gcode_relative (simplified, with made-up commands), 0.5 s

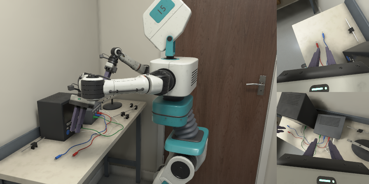R 541 -50 222, 19 40 -89, 35 -88 -32, 50. L 433 372 109, 6 40 -92, 99 -13 0, 24. Base. Camera -253 1155 561, 39 -89 -25, -91 -41 1

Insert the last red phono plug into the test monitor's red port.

T2 G91 G1 X-28.3 Y47.8 Z-17.9 A-0.1 B0.0 C13.1 S24.3
